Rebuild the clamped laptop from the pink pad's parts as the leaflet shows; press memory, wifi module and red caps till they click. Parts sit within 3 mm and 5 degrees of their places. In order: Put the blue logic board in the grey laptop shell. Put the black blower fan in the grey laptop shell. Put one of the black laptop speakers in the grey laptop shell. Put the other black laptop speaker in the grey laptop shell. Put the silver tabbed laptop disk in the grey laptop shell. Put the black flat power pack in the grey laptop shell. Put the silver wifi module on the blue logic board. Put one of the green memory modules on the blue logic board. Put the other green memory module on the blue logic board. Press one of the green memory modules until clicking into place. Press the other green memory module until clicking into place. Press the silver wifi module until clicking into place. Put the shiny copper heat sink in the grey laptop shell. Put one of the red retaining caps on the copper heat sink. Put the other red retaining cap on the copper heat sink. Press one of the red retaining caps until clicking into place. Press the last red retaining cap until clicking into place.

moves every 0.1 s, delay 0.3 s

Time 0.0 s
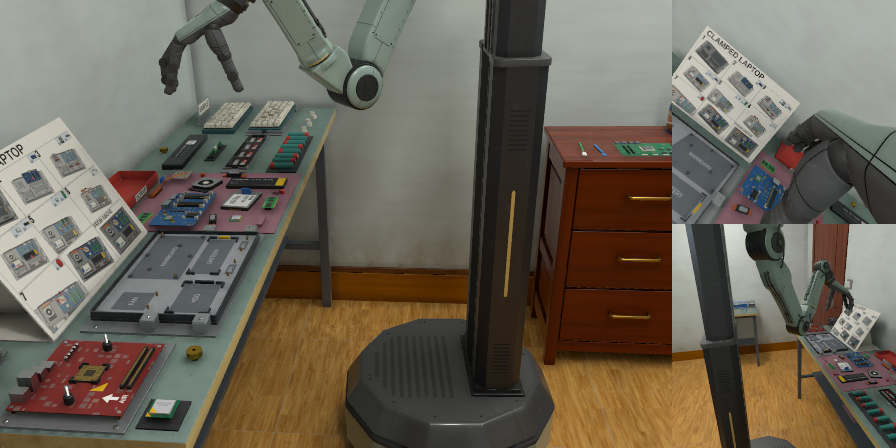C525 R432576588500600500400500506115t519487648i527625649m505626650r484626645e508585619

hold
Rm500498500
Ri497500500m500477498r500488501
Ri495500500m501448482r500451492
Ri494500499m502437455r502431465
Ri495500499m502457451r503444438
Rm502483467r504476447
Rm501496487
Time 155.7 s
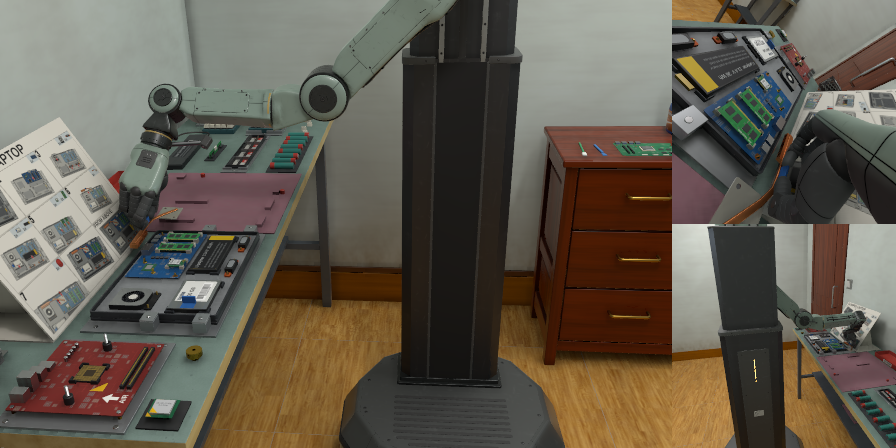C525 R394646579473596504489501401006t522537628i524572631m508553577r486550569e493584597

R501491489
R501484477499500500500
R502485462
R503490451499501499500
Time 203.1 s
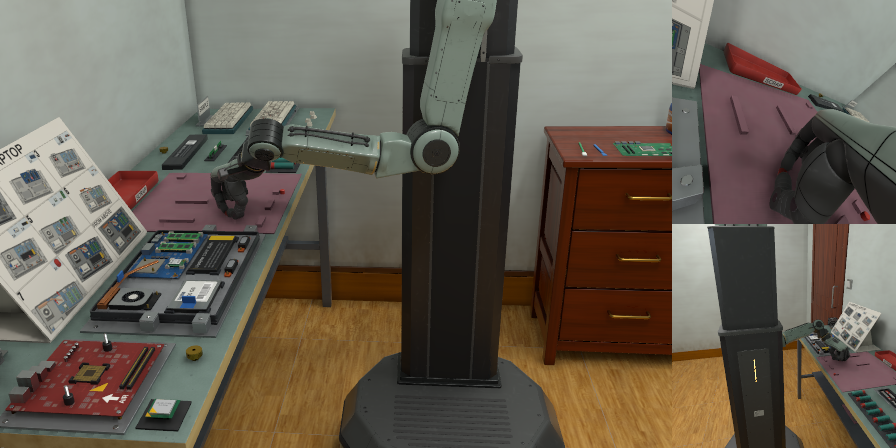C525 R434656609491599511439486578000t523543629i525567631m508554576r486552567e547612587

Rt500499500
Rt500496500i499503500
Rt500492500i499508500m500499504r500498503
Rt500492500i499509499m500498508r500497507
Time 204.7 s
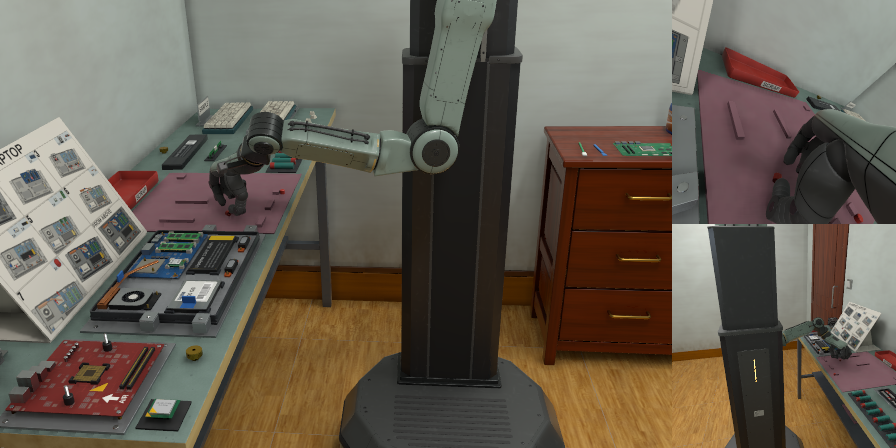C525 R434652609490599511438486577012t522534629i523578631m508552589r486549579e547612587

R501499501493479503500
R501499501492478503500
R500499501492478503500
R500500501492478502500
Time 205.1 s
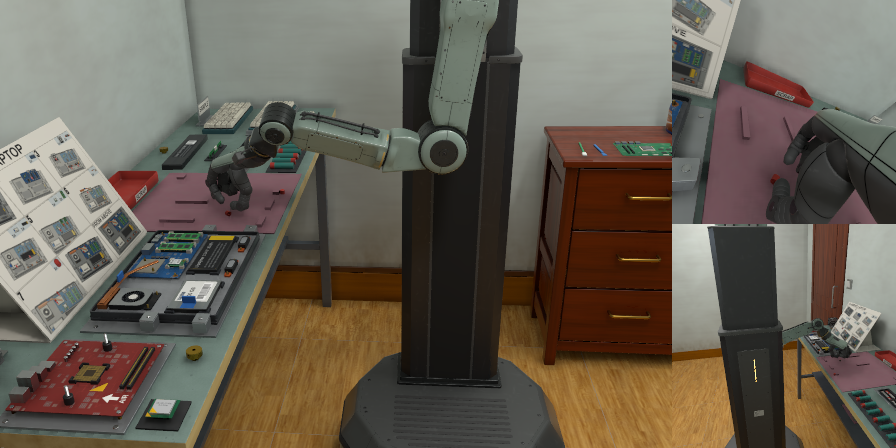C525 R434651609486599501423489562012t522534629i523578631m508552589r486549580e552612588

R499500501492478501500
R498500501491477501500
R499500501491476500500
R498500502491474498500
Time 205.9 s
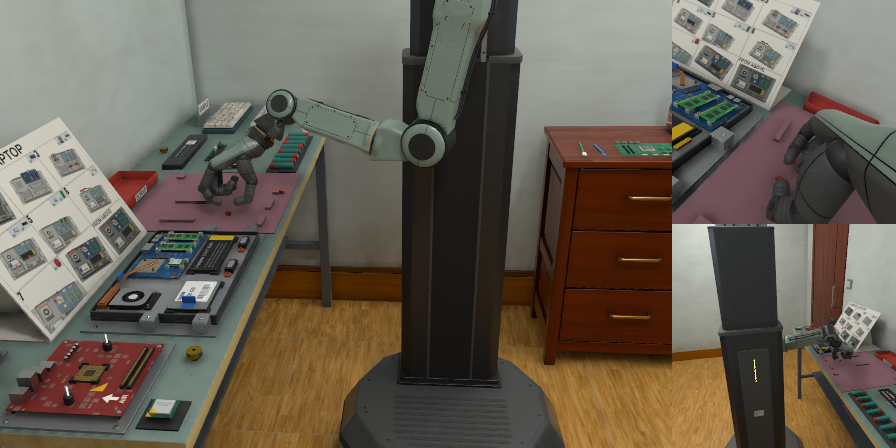C525 R434651608495595468400494498012t522534629i523578631m508552589r486549580e546611595

R497500499493476494500
R498500499495479494500
R499500499497484495500
R499500499498489497500
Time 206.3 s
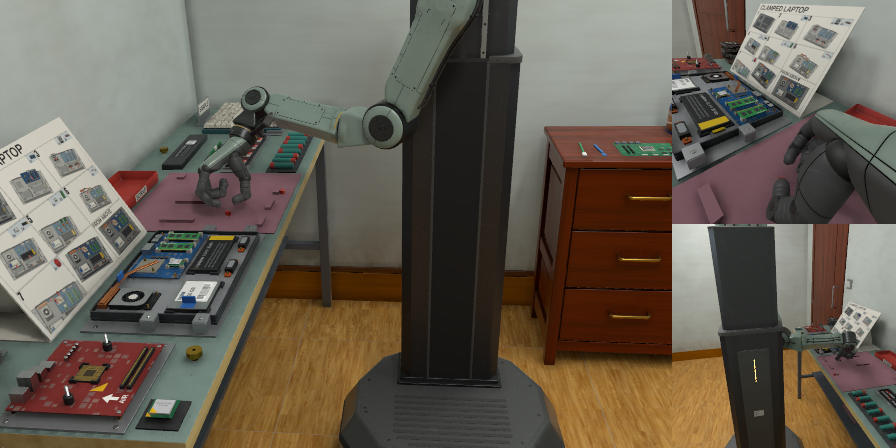C525 R433651608517589458410497457012t522534629i523578631m508552589r486549580e527604608

R499500499499494498500
hold
hold
R501505500500501500500
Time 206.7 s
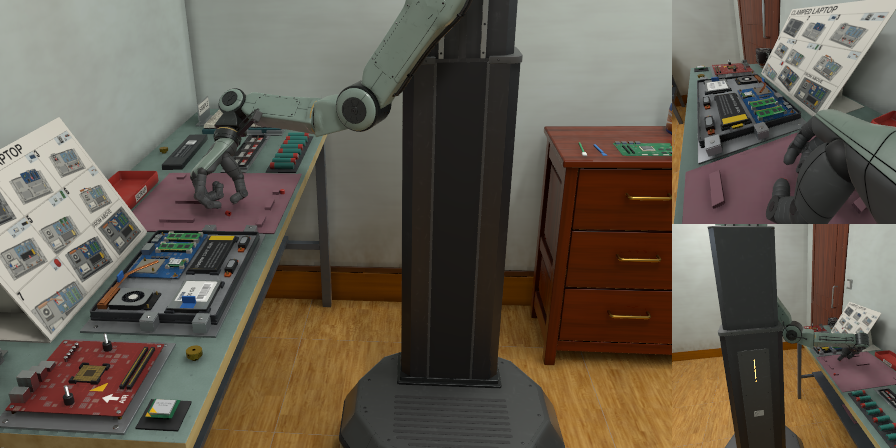C525 R433651608532585459421500438012t522534629i523578631m508552589r486549580e513596614

R501509501
R500510501
R500507500
R500504500
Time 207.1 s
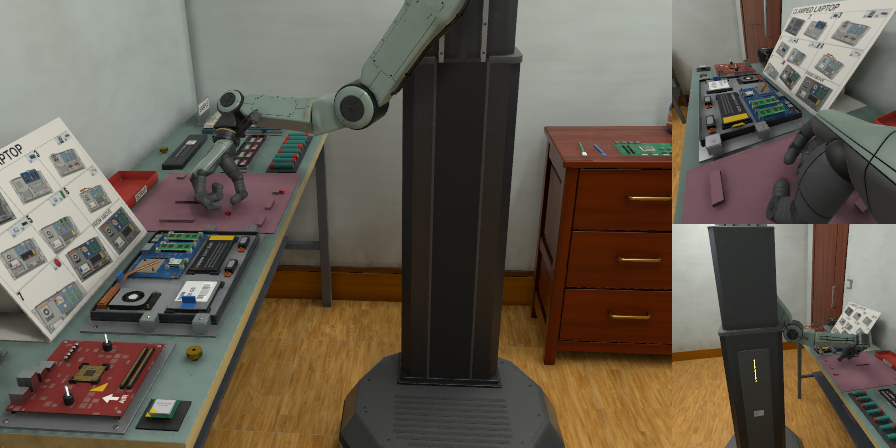C525 R433651608532585459421500438012t522534629i523578631m508552589r486549580e512595615

hold
hold
hold
R500502500500498500500
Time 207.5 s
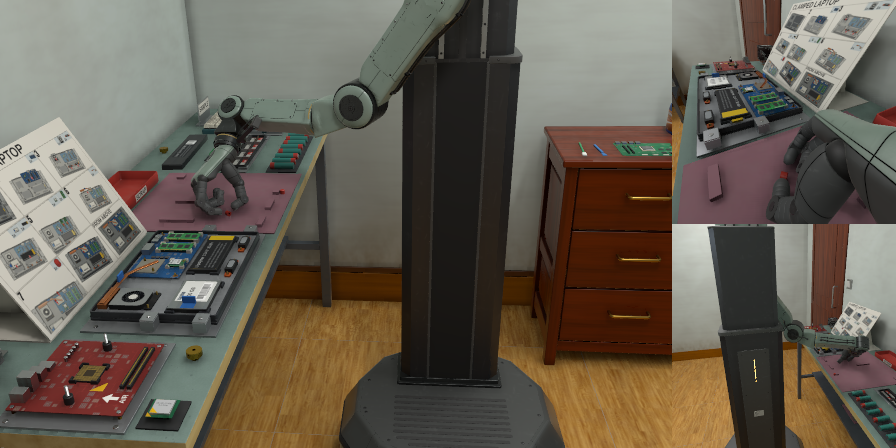C525 R433655608532585459421500438012t522534629i523578631m508552589r486549580e512595615

R500504500500496500500
R500504500
R500503500
hold
hold
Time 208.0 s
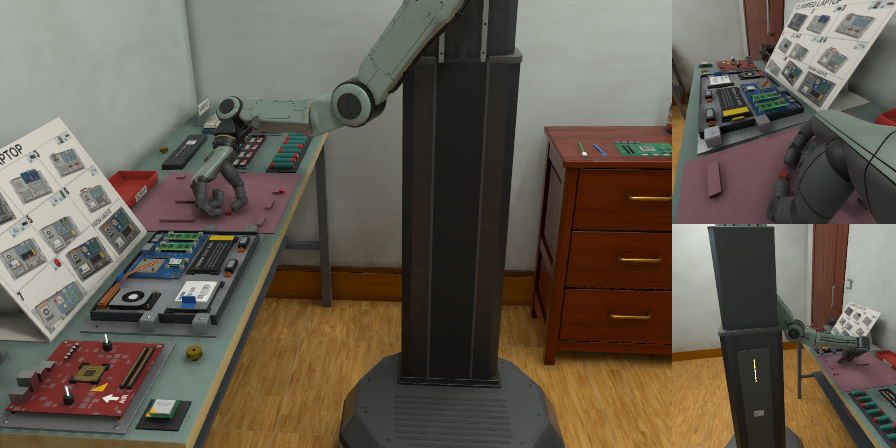C525 R433656608533585460423500436012t522534629i523578631m508552589r486549580e510593615

Rt500501500i500498500
Rt500505500i501495500
hold
Ri501495500
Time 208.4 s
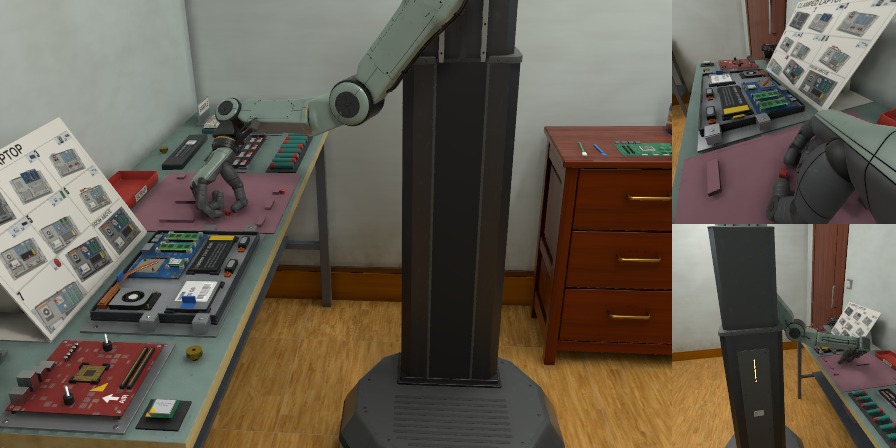C525 R433656608534585460423500436012t522534629i523578631m508552589r486549580e510593616

Ri500495500
Rt500501500i500495500
Rt500502500i500495500
Rt500503500i501495500
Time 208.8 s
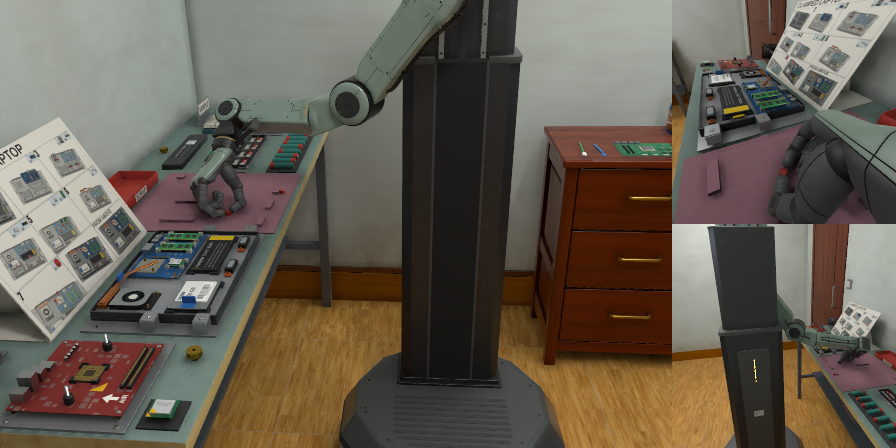C525 R433656608534585460423500436004t523539629i524573631m508552589r486549580e510593616

Rt500504500i501495500
Rt500501499i500499499
Rt500503498i500498498m500500498r500500499
Rt501505497i501495497m500499496r500500496
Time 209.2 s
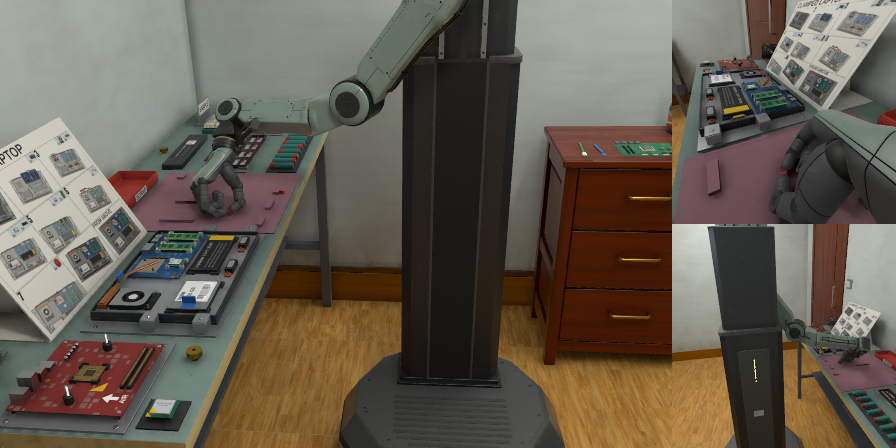C525 R433656608534585460423500436000t523540629i525568631m508552589r486549580e510593616

Rt501506497i501494497
R500498500t500507497i501493496m500500496r500500496
R500495500500500501500t500506498i501494497m500500496r500500497
R500493500502500502500t500503499i501496498m500500496r500500497
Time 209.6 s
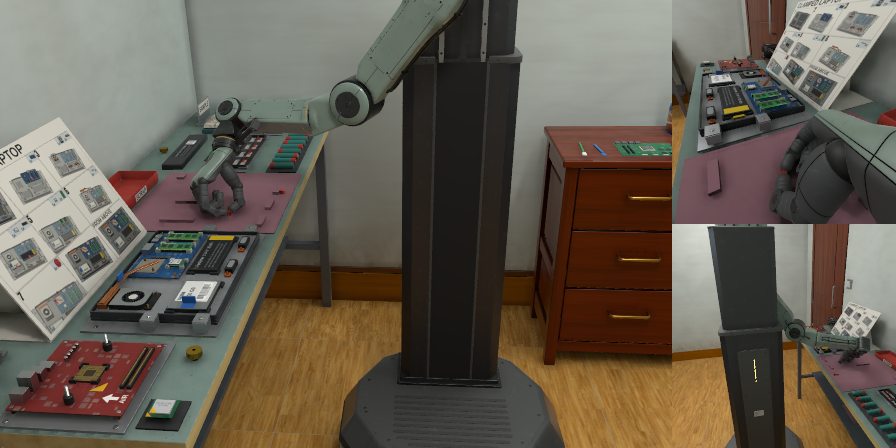C525 R433656608534585460423500436000t523542628i525566631m508552587r486549578e510593616

R501492499505500504500m500500496r500501497
R501492498509500508500r500501497
R501493498512500511500t501504499m500501498
R502495498515500513500t501505498i501495497m500501498r500501498
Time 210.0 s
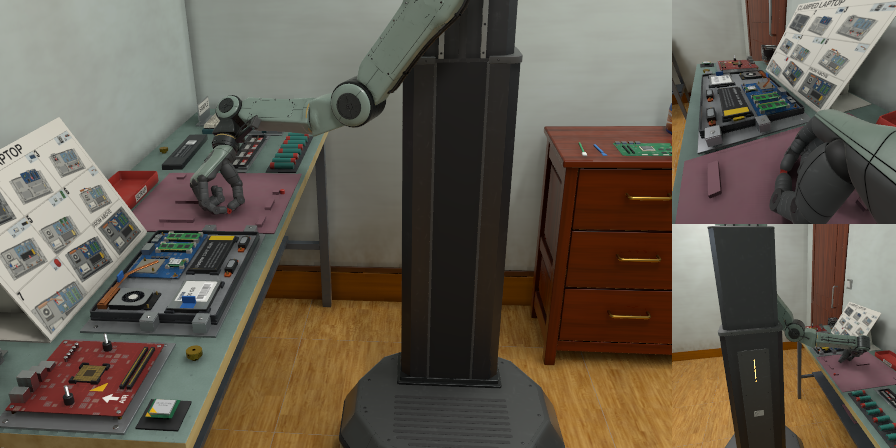C525 R433655608532586461423500436000t522542628i525566631m508552582r487549573e511594615

R502496498518500515500i501494497m500501498r500501498
R502497498520500517500t501506497m500501498r500501498
R502498497522500519500t501507497i501493496m500501498r500501498
R503499497523500520500i501492496
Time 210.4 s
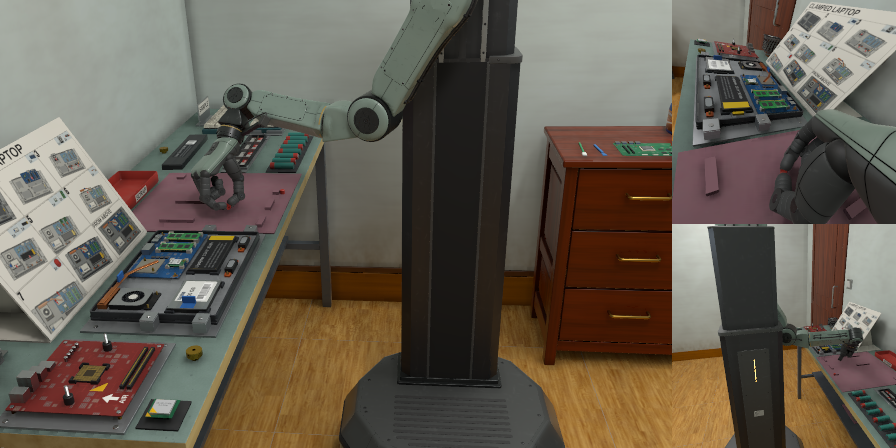C525 R433652608518596478423500436000t523542629i525566631m508553579r486550570e521601608

R503500497523499521500
R502501497523499520500
R502503498523500519500
R502504498521500518500
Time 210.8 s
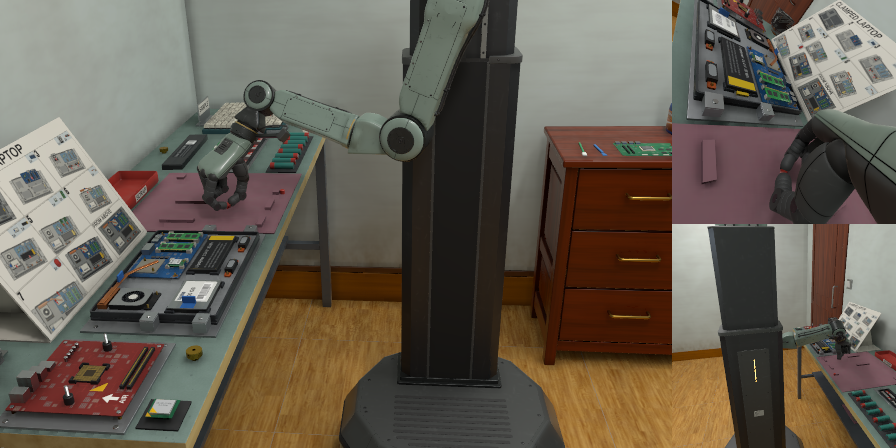C525 R433651609491599511423500436000t523542628i525566631m508554576r486551567e538609597

R502505498518500517500
R501506498514500513500
R501507499510500509500
R500505499505500505500t500505498i501495497
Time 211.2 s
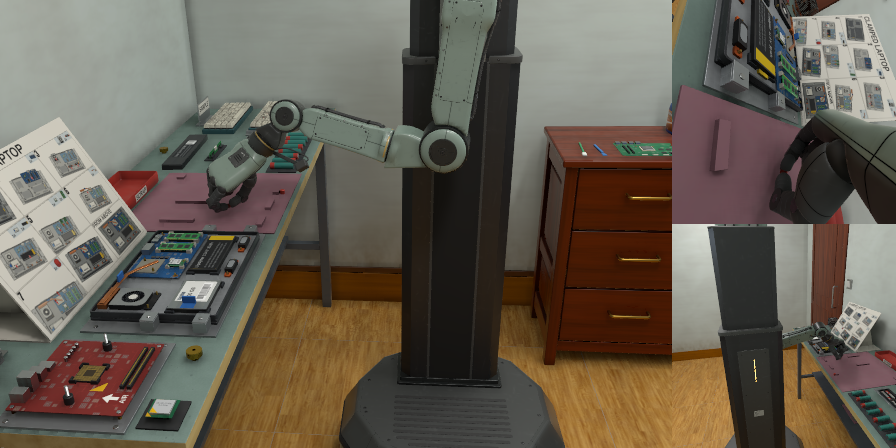C525 R432651609465584542423500436000t523542629i525566631m508554576r486552567e556613590

R500503500502500502500t500503499i501496498
Rm500500501r500500501
Rm500500502r500499502
hold
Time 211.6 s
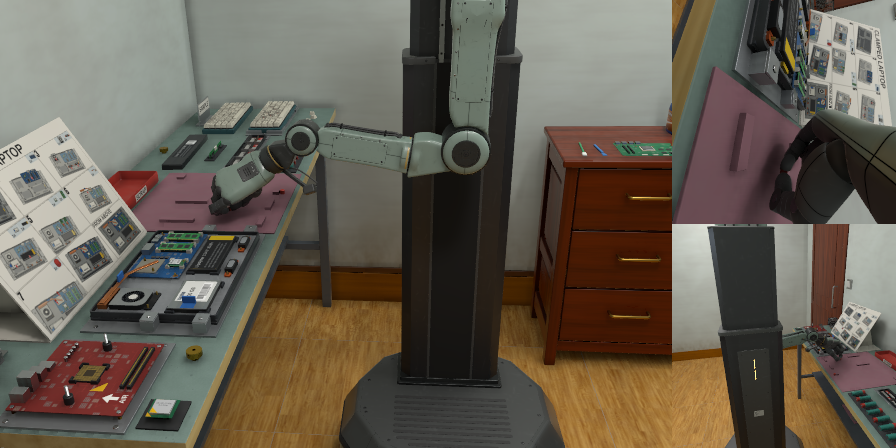C525 R432653609454570555423500436000t523542629i525566631m508554576r486552567e565613588

R500502499
R501504499500499499500
R501505500
R500504500
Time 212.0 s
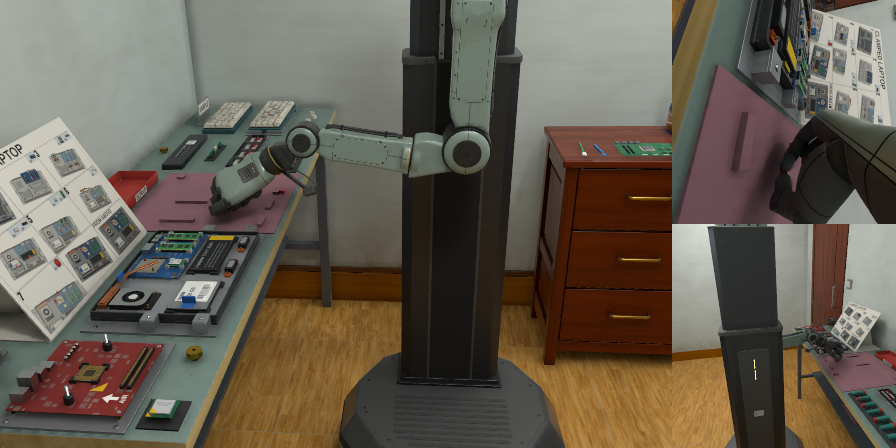C525 R432653609454569555423500436000t522542629i525566631m508554578r486551569e565613588

R500503500
hold
Rt501504498i501496497
Rt501505498i501495497m500500499
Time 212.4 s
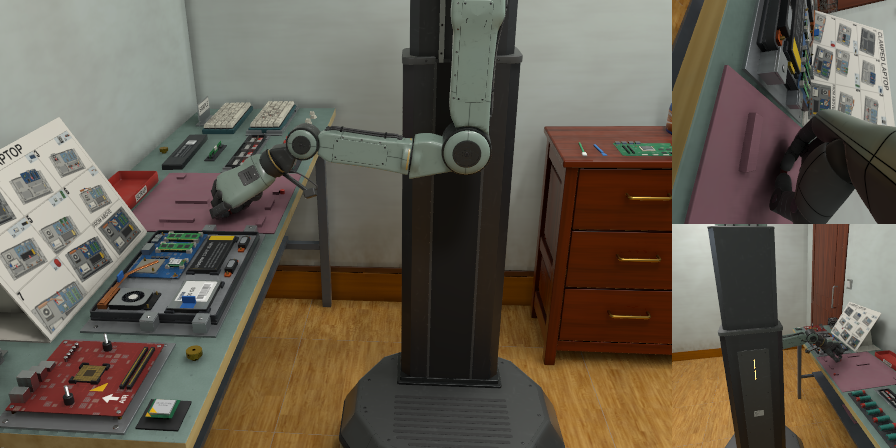C525 R432655609454570555424500435000t522542629i525566631m508554578r486551569e565613588

Rt501506498i501494497r500501499
Rt500503499i500497499
Rt499500500i500500501m500500501r500499500
Rt500499500i500501500r500499501
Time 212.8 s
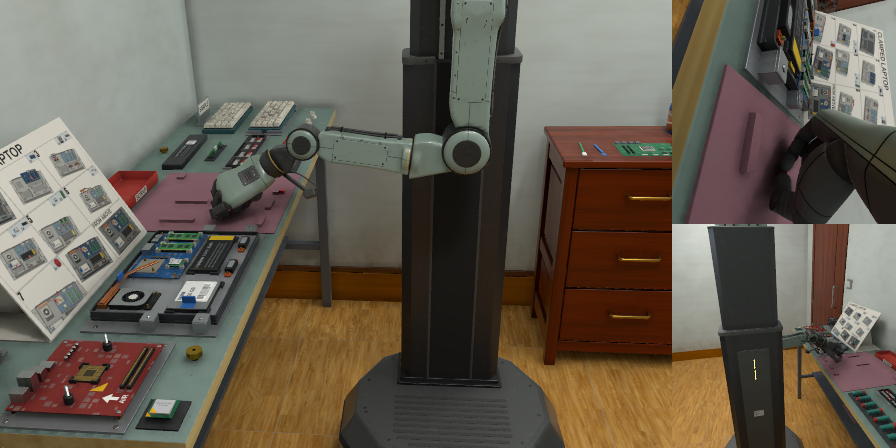C525 R432655609454570555424500435000t523542629i525566631m508554578r486551569e565613588

Rt500499500
Rt501499500i500502500
Rt500498500i500502500
Rt500495499i499507500
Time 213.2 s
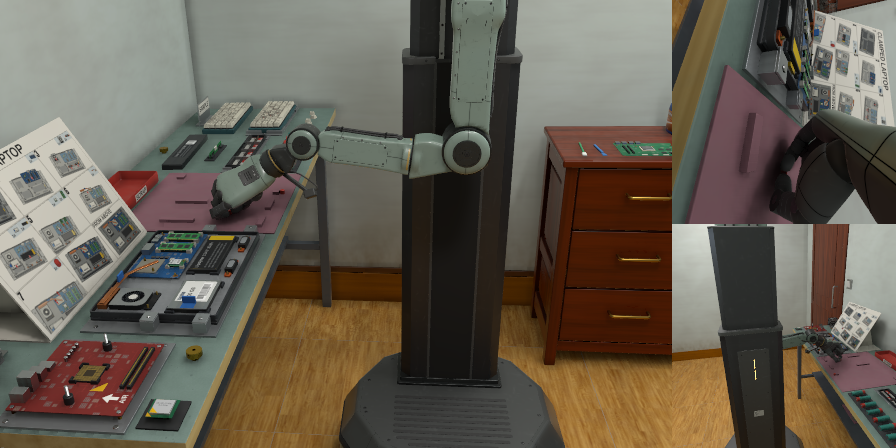C525 R432655609454570555424500435000t522541629i525566631m508554578r486550569e565613588

Rt500492501i498514500m500499505r500499505
Rt500495500i498515500m500499508r500499507
Ri498511500m500499508r500499507
R500499500i500501500m500500506r500499505
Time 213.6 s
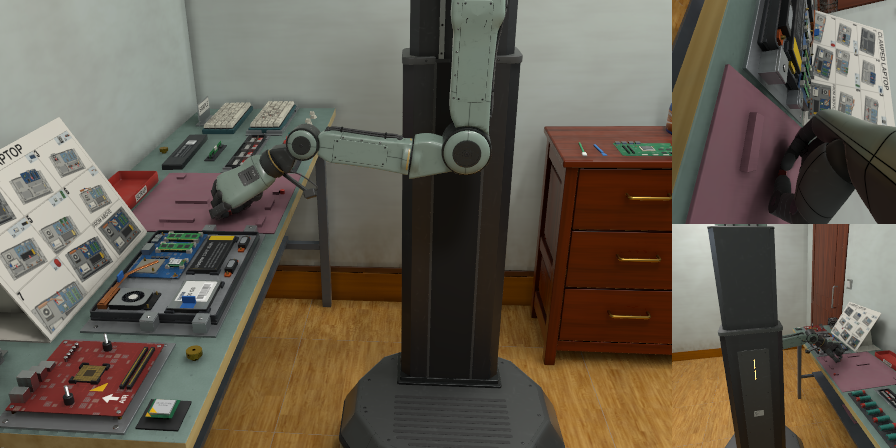C525 R432655609454570555424500435004t522538629i525568630m508554578r486550569e565613588

R500496500i500499500r500499504
R500492500t500503499i500497499m500500501r500500501
R500489500t501506498i501495498m500500496r500500497
R499488501498500498500t500501500i500498500m500500501r500500501
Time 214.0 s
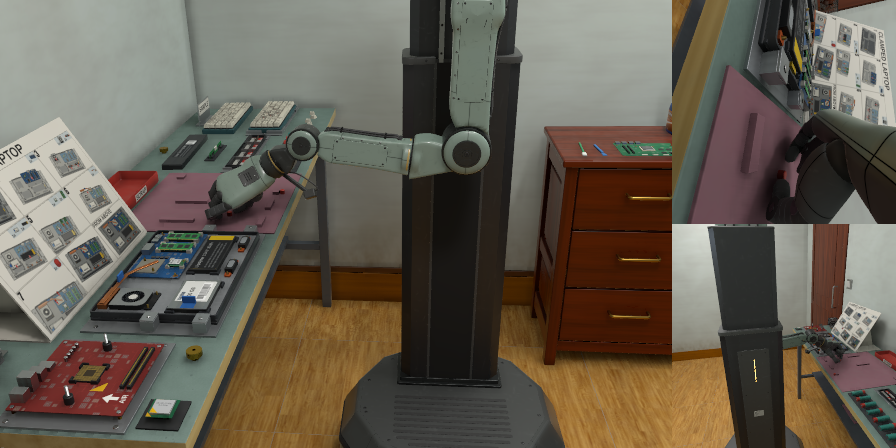C525 R432655609454570555424500435015t522533629i523583630m508552588r487549578e565613588

R498488501495499496500m500500502r500500501
R498489502491498492500t500501500i500498500m499500500r500500499
R497492504486498487500t500498500i500500501m500500501r500500501
R496494504483497484500t500501500i500497500m500500499r501500500
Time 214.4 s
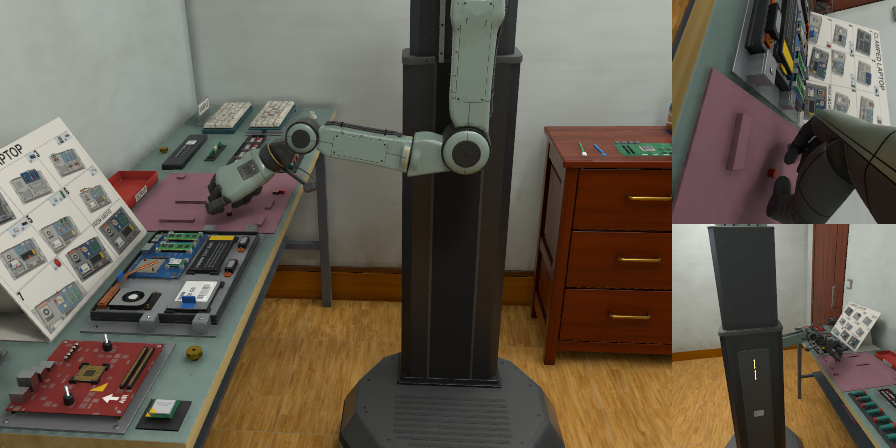C525 R432652609454570554424500435009t523537627i523578629m508553587r487548577e564613588

R495495505480496481500t500498501i500500501m500500502r500500502
R495496505479496479500m500500501
R495497505480497480500
R495498504483497482500
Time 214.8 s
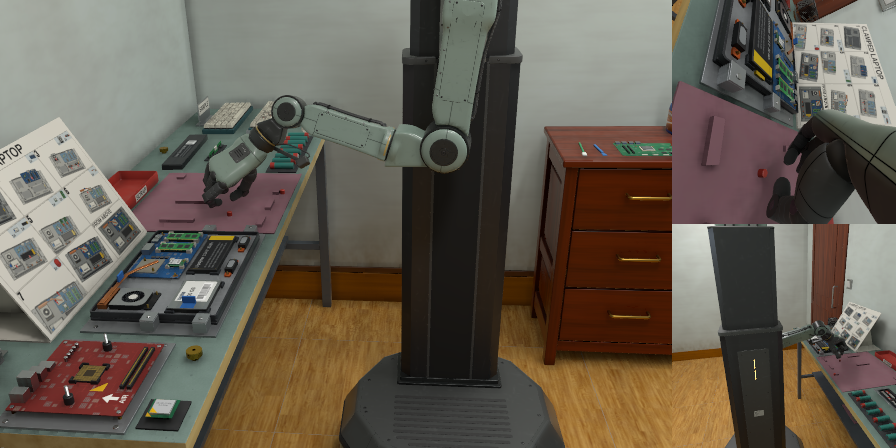C525 R432648609466586537426500432010t523536628i523577630m508552589r487548579e552612591

R496498504486497485500
R498499502491498490500
R499500501496500495500
hold
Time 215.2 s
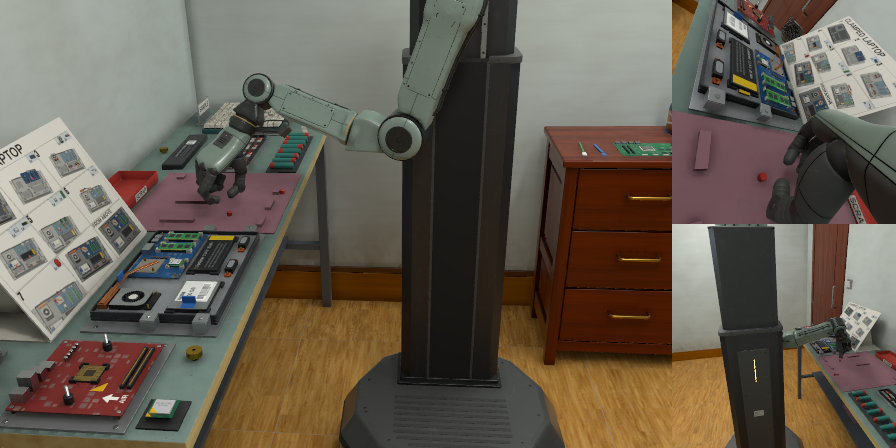C525 R431647610488599511430500429011t523535629i523577631m508552589r487548580e532607600

hold
R505506497500502501500
R508513495500505501500
R509515495500506500500
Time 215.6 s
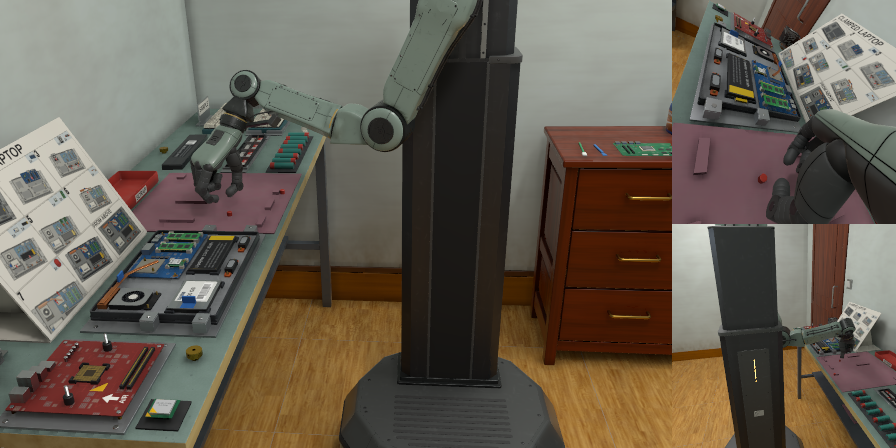C525 R430647610501600500431500427011t523535629i523577631m508552589r487548580e526604604

R506514496500505500500
R503512498
R501510500
R500507501
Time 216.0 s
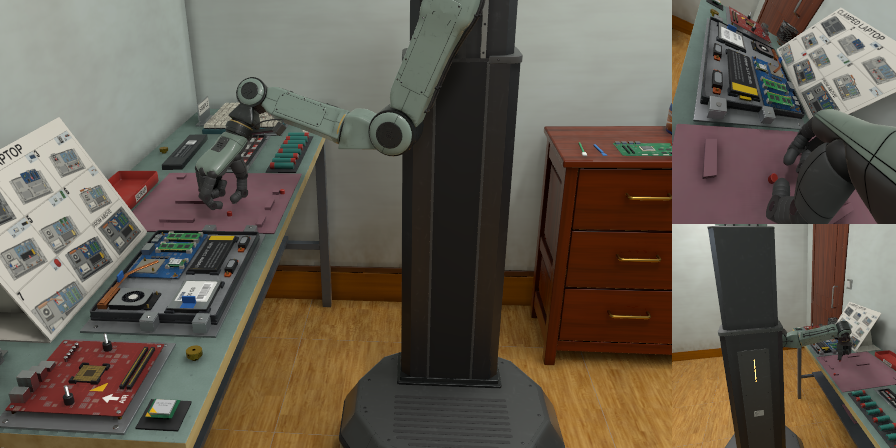C525 R433651609500600500427500431011t523535629i523578631m508552589r487548580e530607602

R500505500
hold
hold
hold
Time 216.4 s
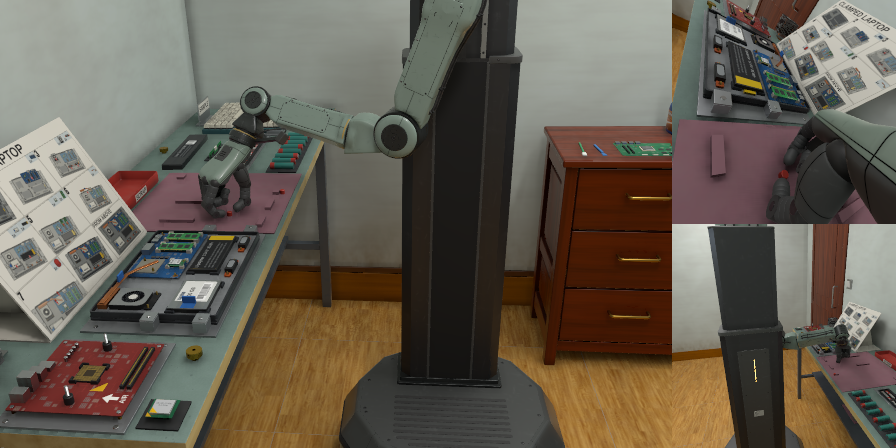C525 R434656608500600500426500433011t523535629i523578631m508552589r487548580e532607601

Rt499504500i500496500
Rt500505500i501495500
Ri501495500
Rt500502500i501495500
Rt500501500i500495500
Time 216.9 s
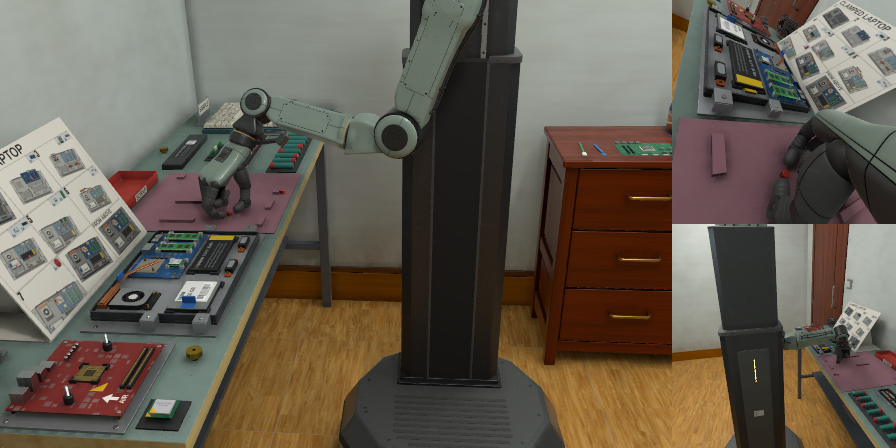C525 R434657608500600500426500433010t522536629i523577631m508552589r487548580e532607601

Rt500501500i500495500
Rt500503500i501495500
Rt500500499i500499500
Rt500502498i500498498m500500499r500500499
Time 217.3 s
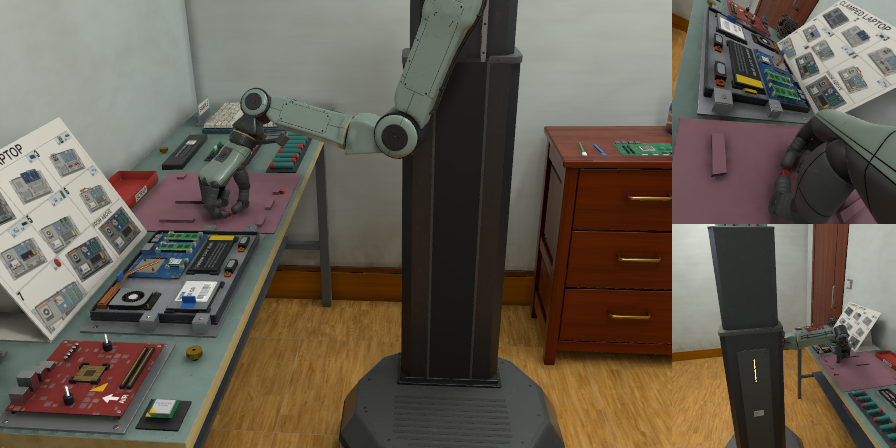C525 R434656608500600500426500433002t522540629i525570631m508552589r487548580e532607601

Rt501504498i501496497m500500496r500500496
Rt501506497i501494496
Ri501495497m500500496r500500496
R500499500t500507498i501494497m500500496r500500497
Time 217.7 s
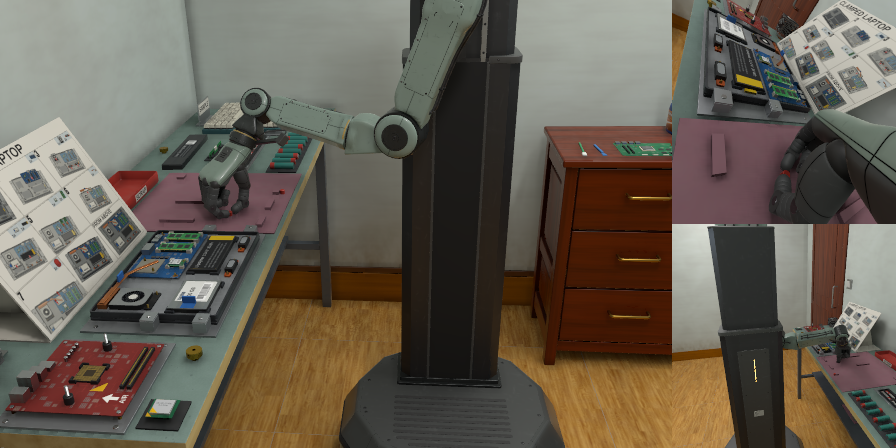C525 R434656608500600500426500433001t522540628i525567631m508552589r487548580e532607601

R500496500m500500496r500500497
R500492500t500504499i500496498m500500496r500500497
R500489500t501502499i501497498m500500496r500501497
R500487500r500501497
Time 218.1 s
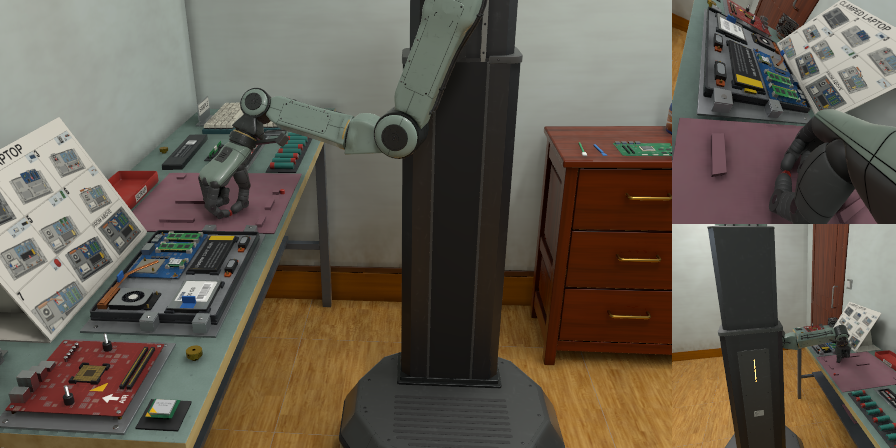C525 R434656608500600500426500433000t522541628i525567630m508553584r487548575e532607601

R500484500m500501498r500501498
R500487500t500503499i500497499r500501499
R501494500
hold
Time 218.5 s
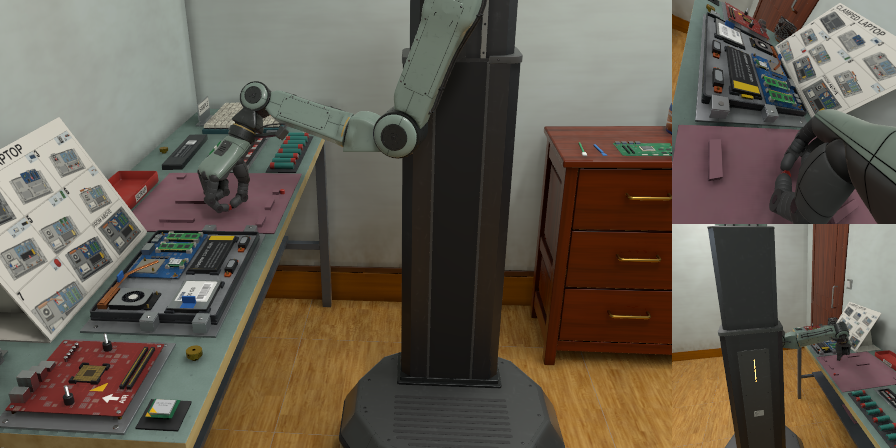C525 R434652608500600500426500433000t523541628i525567630m508553579r487549571e532607601

Rt501504499i501496498r500501499
Ri501495498
R498496495500501500500m500500499
R493489487r500501499
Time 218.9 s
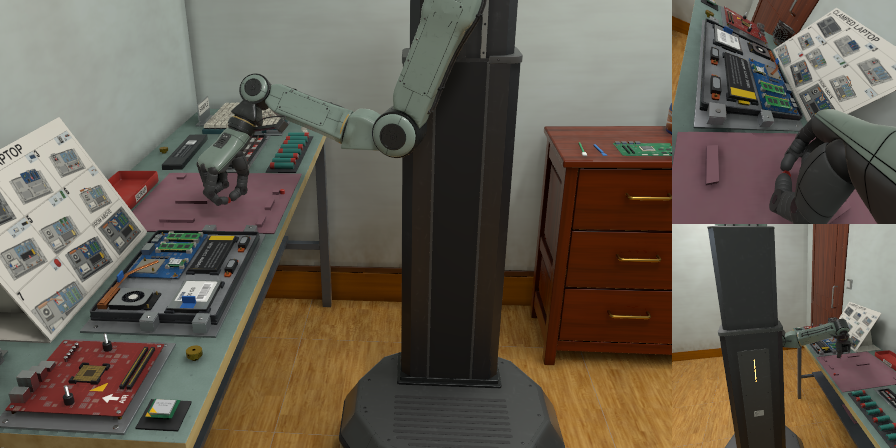C525 R434648608500600500426500433000t522541628i525567631m508554578r487550570e531607601

R488485477500502500500m500500499
R484487467500502500500t501505498i501495497
R480491459500503500500m500500499r500500499
R477493453500503500500t500505498
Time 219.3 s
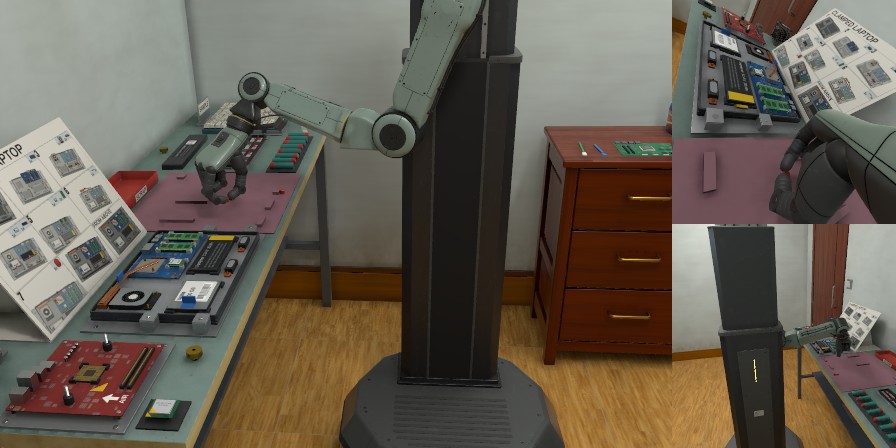C525 R433646606500600500425500434000t523541629i525566631m508554577r487551569e531607600

R476495450500503500500t500506498i501494497
R476498449500504501500t500507497
R476500449500504501500t501507497i501493496
R476501449500504501500
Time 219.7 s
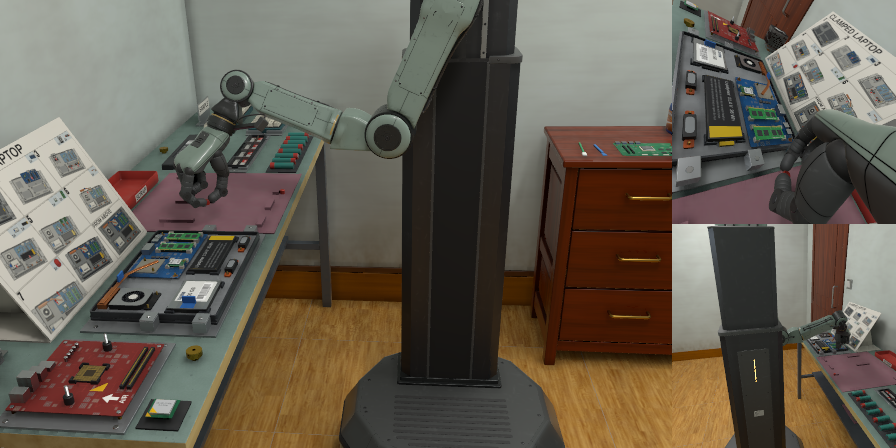C525 R424642589501600500422501437000t523541629i525566631m508554576r487552567e526605596

R476502450500503501500
R478505453500503501500
R480507459499503501500
R484509467499503501500
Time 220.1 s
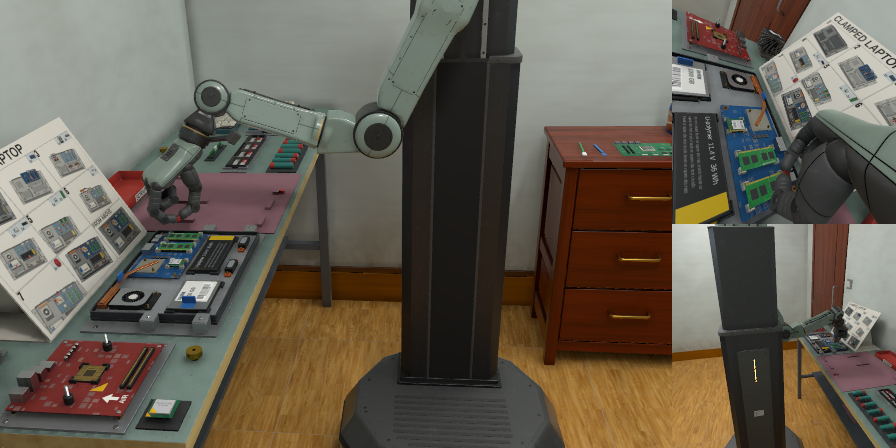C525 R413642566501600501419501442000t522542629i525567631m508554576r487552567e518602588

R489511477
R493514486
R497512494
hold
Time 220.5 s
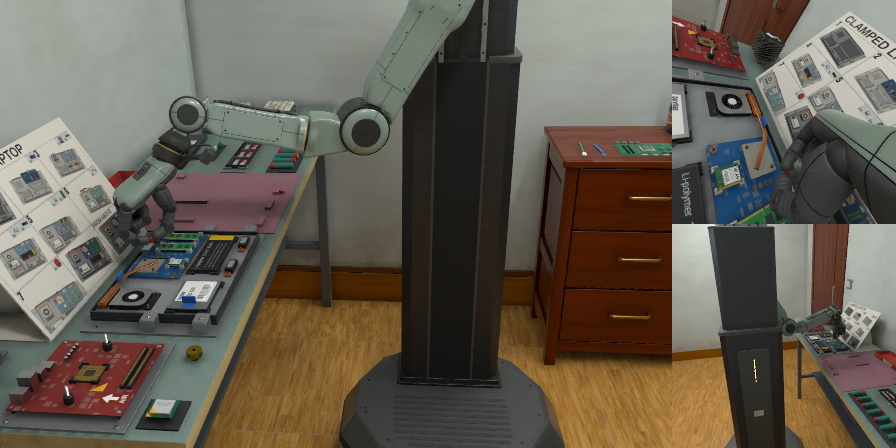C525 R404645548501600501416501445000t522542629i525567631m508554576r487552567e510598581

hold
Rt501504498i501495497
Rt501503499i501496498m500500501r500500501
R500500500500501500500m500500502r500499502
